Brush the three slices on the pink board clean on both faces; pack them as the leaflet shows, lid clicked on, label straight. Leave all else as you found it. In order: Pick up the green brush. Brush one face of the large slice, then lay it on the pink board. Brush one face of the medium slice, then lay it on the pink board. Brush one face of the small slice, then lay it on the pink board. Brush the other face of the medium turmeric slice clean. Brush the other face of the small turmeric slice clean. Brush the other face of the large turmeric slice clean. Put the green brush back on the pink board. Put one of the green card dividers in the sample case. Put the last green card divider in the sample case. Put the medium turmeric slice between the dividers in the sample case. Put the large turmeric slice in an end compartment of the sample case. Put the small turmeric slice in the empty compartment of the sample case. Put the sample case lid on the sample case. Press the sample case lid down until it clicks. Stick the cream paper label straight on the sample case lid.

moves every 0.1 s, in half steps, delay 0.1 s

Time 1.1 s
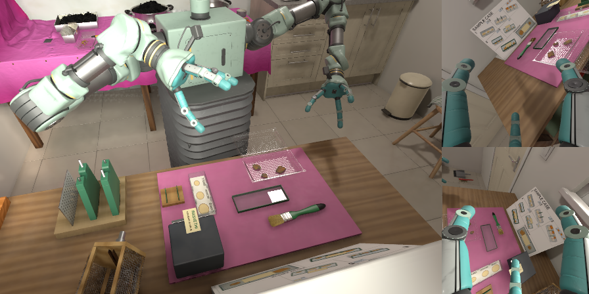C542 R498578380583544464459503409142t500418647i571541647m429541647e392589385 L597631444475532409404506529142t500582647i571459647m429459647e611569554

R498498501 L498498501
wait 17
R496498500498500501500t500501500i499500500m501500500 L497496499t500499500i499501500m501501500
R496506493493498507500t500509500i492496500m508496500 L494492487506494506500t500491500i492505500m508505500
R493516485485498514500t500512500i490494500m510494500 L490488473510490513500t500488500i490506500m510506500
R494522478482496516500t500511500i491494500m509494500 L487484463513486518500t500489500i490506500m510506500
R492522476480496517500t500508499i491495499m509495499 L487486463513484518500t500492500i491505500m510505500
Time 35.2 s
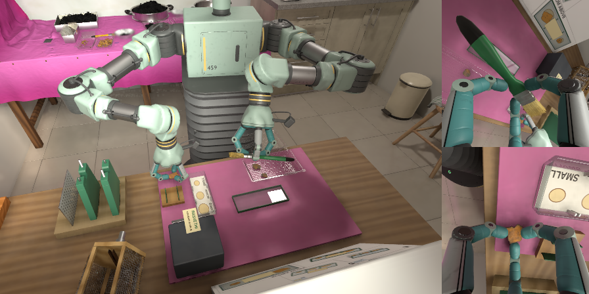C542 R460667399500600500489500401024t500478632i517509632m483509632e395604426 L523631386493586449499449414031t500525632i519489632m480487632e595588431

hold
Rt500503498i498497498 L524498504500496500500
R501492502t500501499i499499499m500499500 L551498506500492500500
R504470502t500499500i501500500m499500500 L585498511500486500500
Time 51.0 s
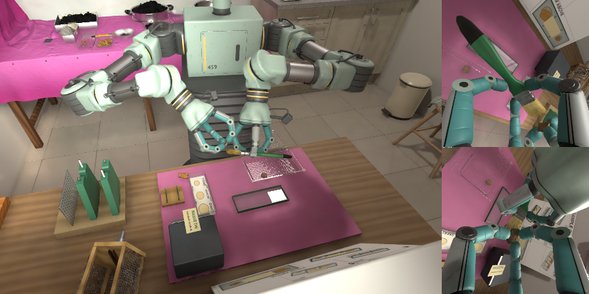C542 R504620389570564469519441421017t500482632i513508633m486508632e398604424 L519628388493586450498450414031t500525632i519489632m480487632e592586429

L497478514
L514478515
L527476516
L527480516
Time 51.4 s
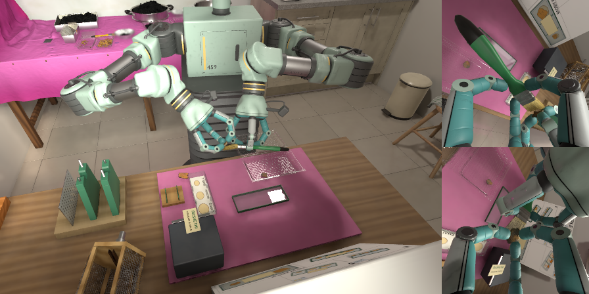C542 R504620389570564469519441421017t500482632i513508633m486508632e398604424 L520624390493586450498450414031t500525632i519489631m479487632e593583430

L521492508
Rt500503499i499498499m502497499 L512508497
L493522485
L476526484
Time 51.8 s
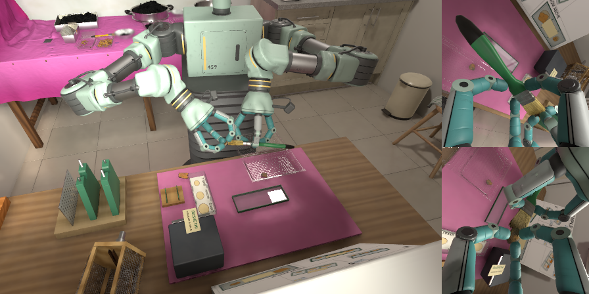C542 R504620389570564469519441421017t500482632i514507633m486508632e398604424 L522625390493586450498450414031t500525632i519489631m479487632e595584431

L470514493
L475500506
L496484512
L513478518
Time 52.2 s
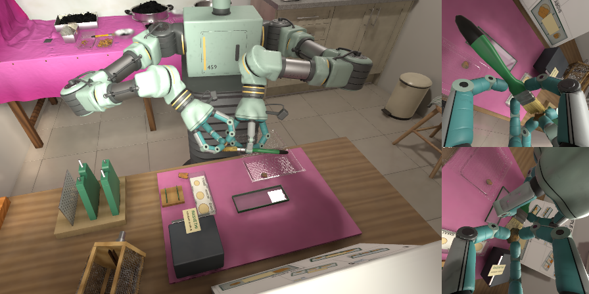C542 R503620389570564469519441421017t500482632i514507633m486508632e398604424 L518627390493586450498450414031t500525632i519489631m479487632e591584429

L525476518
L527480516
L521494508
L512508497
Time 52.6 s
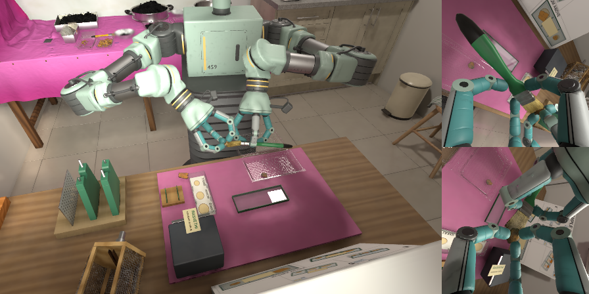C542 R504620389570564469519441421017t500482632i514507633m486508632e398604424 L522623392493586450498450414031t500525632i519489631m480487632e595582431

L493520488
L475524482
L470510486
L477492493
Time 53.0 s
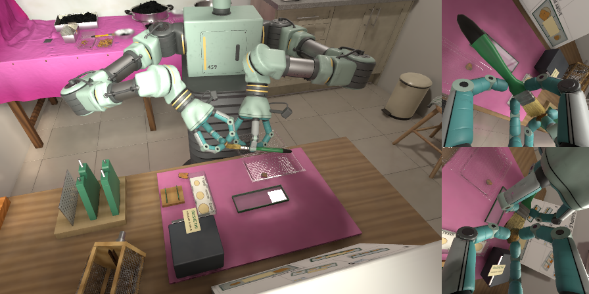C542 R504620389570564469519441421017t500482632i514507633m486508632e398604424 L519627389493586450498450413031t500525632i519489631m480487631e592585429

L497478502
L514474510
L524474516t500493496m501507498
L528478515t500492496i499503499m502508497
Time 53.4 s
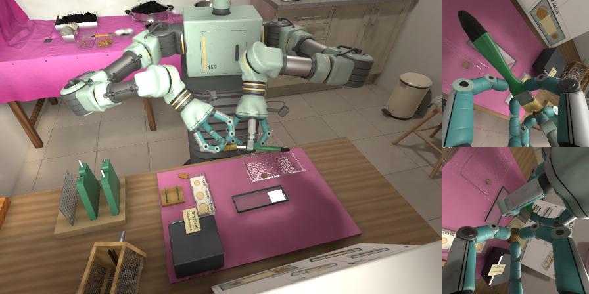C542 R503620389570564469519441421017t500482632i514507633m486508632e398604424 L520624390493586450498450414031t500524632i519490631m480487632e592582430

L523494507t500493496m502507498
L512510497t500495497i501502500m501506498
Ri498499499 L493522488
L476524484
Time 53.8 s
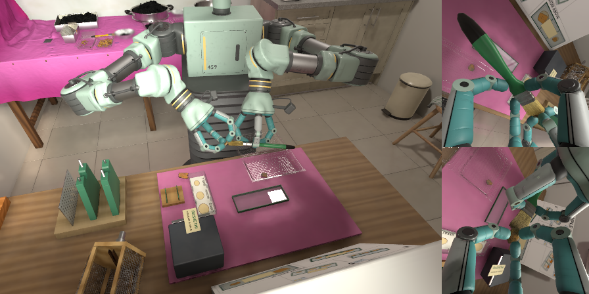C542 R504620389570564469519441421017t500482632i514507633m486508632e398604424 L522625390493586450498450414031t500524631i519490631m479487632e595583431

L470514493t500494497
L474500504
L495486515
L512478519
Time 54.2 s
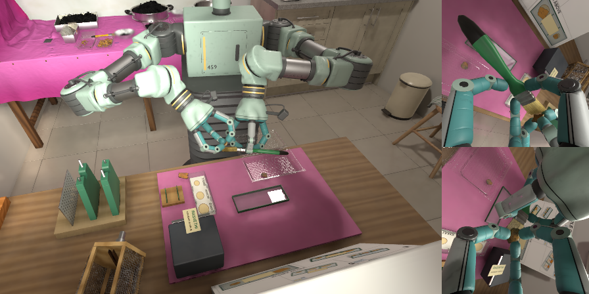C542 R503620389570564469519441421017t500482632i514507633m486508632e398604424 L518626389493586450498450414031t500524631i519490631m479488632e591584429

L526476519
L528478515
L523492507
L512508497
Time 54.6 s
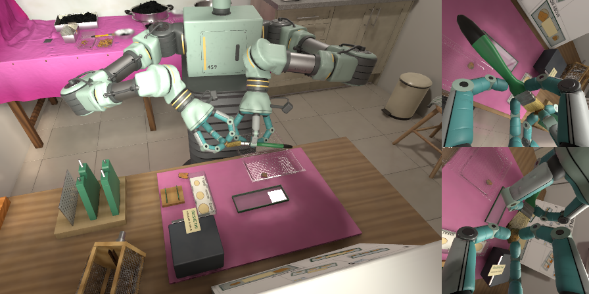C542 R504620389570564469519441421017t500482632i513507633m486508632e398604424 L522623391493586450498450414031t500524631i519490631m479488632e595582431

L493522488
L476524484
L469514491
L474498504
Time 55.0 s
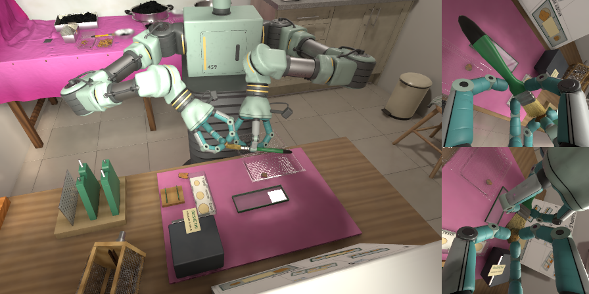C542 R504620389570564469519441421017t500482632i513507633m486508632e398604424 L519627389493586450498450413031t500524631i520490631m479488632e592585430

L494486513
L513478518
Rt500502499i497498498 L525476518
L527478516
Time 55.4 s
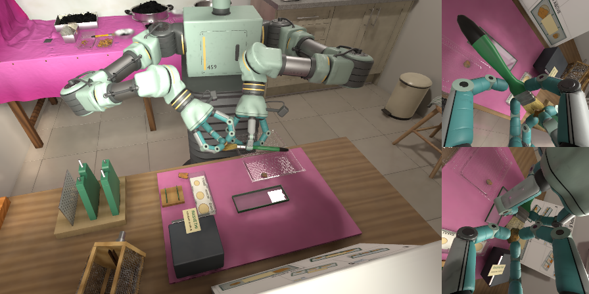C542 R504620389570564469519441421017t500482632i513507633m486508632e398604424 L520625391493586450498450414031t500524631i519490631m479488632e593583430

L521492508
R501500502501500502500 L520510497
R502514503504500510500 L531526490500498500500
R503532505510500520500 L554532485500496500500
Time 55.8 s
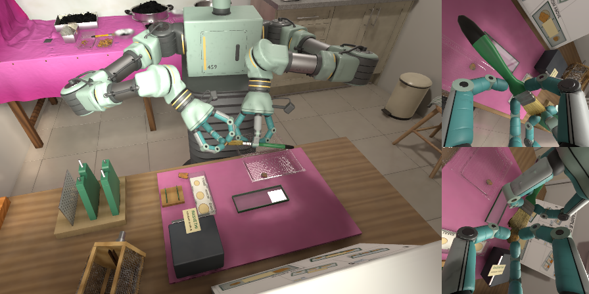C542 R503621389569565470520442421017t500482632i513507632m486508632e398603423 L524625391493586450499450414031t500524631i520490631m479488632e596584432

R507552507514500531500 L585530490500490500500
R510562508519502538500 L612524494500484500500
R511568510519502542500 L626516502500478500500
R509572511520504544500 L625508505500476500500
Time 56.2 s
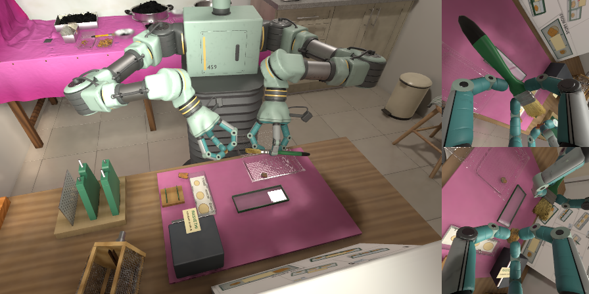C542 R504632390554581477530455416017t500482632i513507632m486508632e406599419 L541630389497586450506450414031t500524631i520490631m479488632e609588439

R507574512520502544500 L607502507500478500500
R506574510520502544500 L586500506500482500500
R505574509520502544500 L550500505499488498500
R507574507520504544500 L524498504
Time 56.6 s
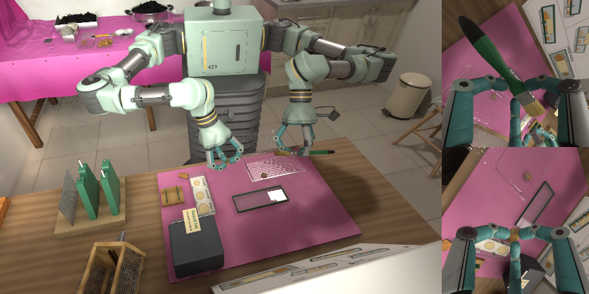C542 R505646392530594487538475411017t500482633i513507632m486508632e418595413 L557631390503586449516450415031t500524631i520490631m479488632e619589448

R508576509520504544500e593502475 L504498502
R506576510519504542500 Le498510497
R505570509516502533500
R503562505510500524500
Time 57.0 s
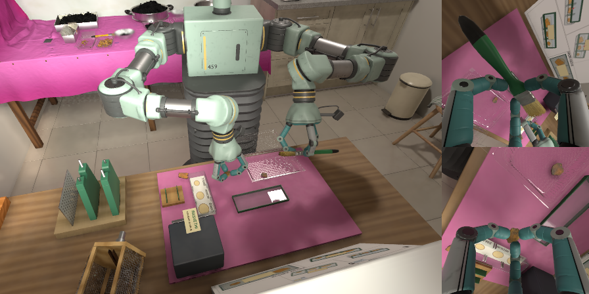C542 R506660393506600498540496409017t500482633i513507632m486508632e434596410 L558631390504586449516449415031t500524631i520490631m479488632e619589448

R500548504506500513500
R499534503
R497518502
hold
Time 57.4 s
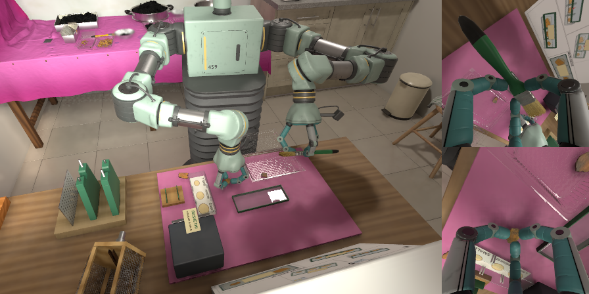C542 R506667393500600500541500409017t500482633i513507632m486508632e438599409 L558631390504586449516449415031t500524631i520490631m479488632e619590448

hold
R499498503
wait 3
R497498502 L497496502
R496498500 L495496503
hold
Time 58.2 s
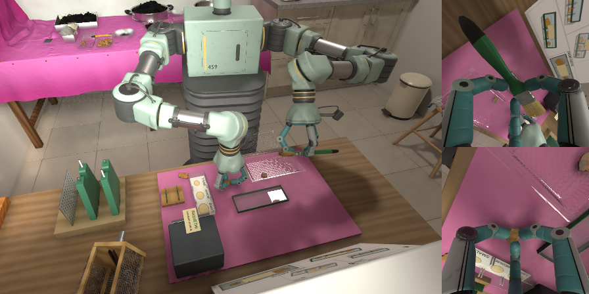C542 R506667394500600500541500409017t500482633i513507632m486508632e438599409 L558631390504586449516449415031t500524631i520490631m479488632e619589448

hold
hold
Rt500502499i499498499m501498499 L517498504500498500500
R499492503t500501500i500499500m500499500 L538498505500494500500
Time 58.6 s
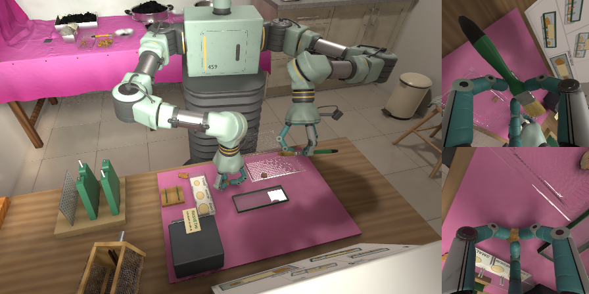C542 R505667393500600500541500409017t500482633i513507632m486508632e438599409 L558631390504586449516449415031t500524631i520490631m479488632e619589448

R499470503t500499500i501500500m499500500 L565498509500490500500
R508444505500502500500t500498500i502501500m498501500 L577496511500486500500
R532424511500506500500t500496500i503502500m497502500 L575496510500486500500
R565418518500510500500t500495500i506504500m495503500 L559496508500490500500
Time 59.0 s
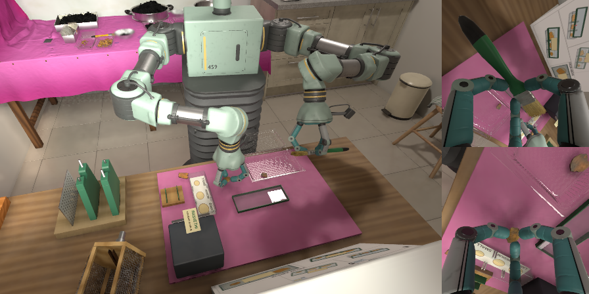C542 R507660394500600500539500408021t500480633i515508633m484509632e439594409 L570631392507586450522450417031t500524631i520490631m479488632e626590456

R591424526500514500500t500497500 L535498504500494500500
R605436529500516500500
R610448530500518500500m499501500e607478507
R608460530499518498500e608488511
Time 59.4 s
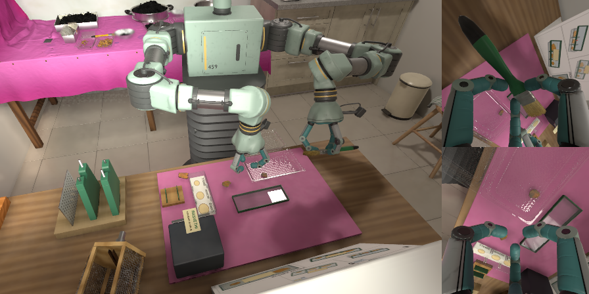C542 R524649398499600500531500405030t500477633i520511633m480511632e455587409 L575631392508586450525450417031t500524631i520490631m479488632e628590459

R586488525499514498500e587506512
R558512518499510498500e560518510
R527520509e534522505
L497496502
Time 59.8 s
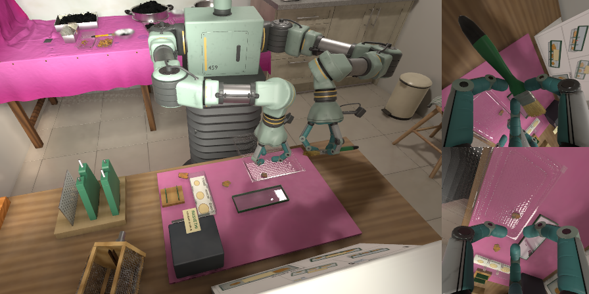C542 R537649402500600500524500403030t500477633i520511633m480511632e467588411 L575631392509586450524450417031t500524631i520490631m479488632e628590459

hold
hold
hold
R497498492494500499500t500497500i503502500m496502500
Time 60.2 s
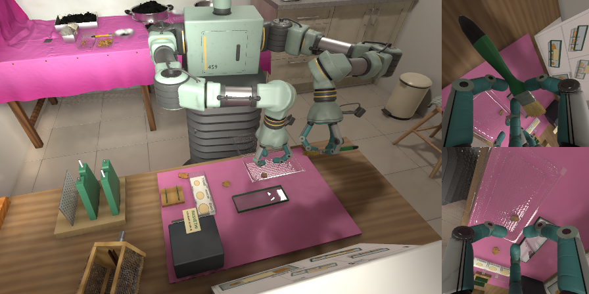C542 R537649402500600500524500403030t500477633i520511633m480511632e467589411 L575631392509586450524450417031t500524631i520490631m479488632e628590459

R496498479489500497500t500490502i511507504m489506504
R495500461481500495500t500486508i518511514m482510514
R495502449475500494500t500474514i519511512m482511512
R495506442470500493500t500473511i522513509m479513509
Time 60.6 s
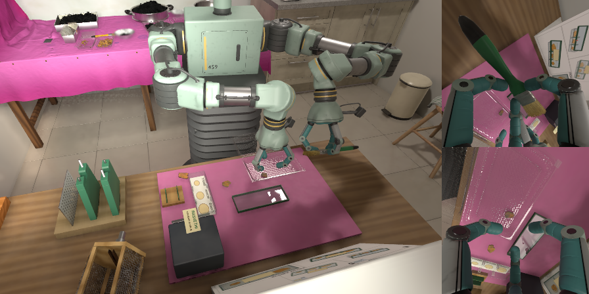C542 R537650396502600491524491403064t500462641i536520644m465520644e466589410 L575631392509586450524450417031t500524631i520490631m479488632e628590459

R495510442470500493500t500476506i518511503m482511503
R496520451475500494500i513508501
R495530465481500495500
R496534482
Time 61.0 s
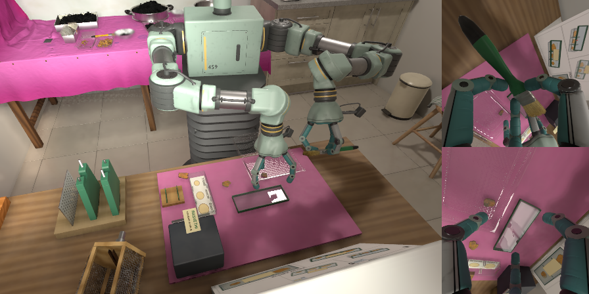C542 R537653386506597476523475406106t500438647i553531647m448530647e464590410 L575631392509586450524450417031t500524631i520490631m479488632e628590459

R496532493
R497526499
R499520503
R504512507
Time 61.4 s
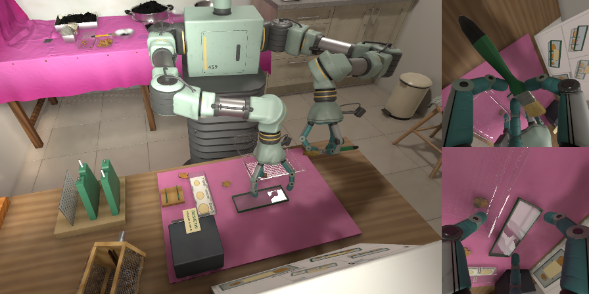C542 R537659385506596473523473407107t500438647i553531647m447531647e463594410 L575631392509586450524450417031t500524631i520490631m479488632e628590459

R509504511
R513498513e517514504
R513496518e517512504
R513496518e517510504
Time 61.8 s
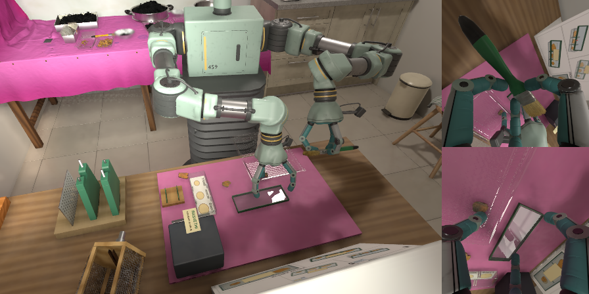C542 R539659387506596473523473407108t500438647i553531647m447531647e465596411 L575631392509586450525450417031t500524631i520490631m479488632e628590459

R513498518e517504504
R514498515e517502504
R514498515
R514496515
